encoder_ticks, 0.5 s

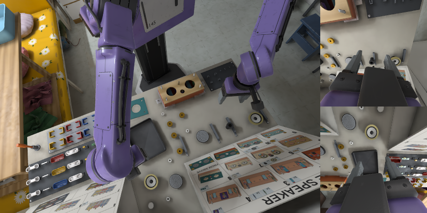R joints 131 -10 -39 81 60 -79 -17, 555 -403 144, -1 0 -100, 0 -100 0, 68. L joints 111 12 65 76 89 89 -1, 554 16 109, 2 -3 -100, 52 86 -2, 67. Torso joints 636. Base. Camera 643 -291 685, -36 11 -93, 54 83 -11
3542,1936,1603,2965,2728,1149,1854,68,3308,2189,2792,2915,3060,3056,2041,67,636,0,0,2048

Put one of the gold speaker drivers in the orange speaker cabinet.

3343,2031,1629,2679,2729,1129,1957,68,3216,2135,2761,2600,3075,3081,1664,67,636,0,0,2048
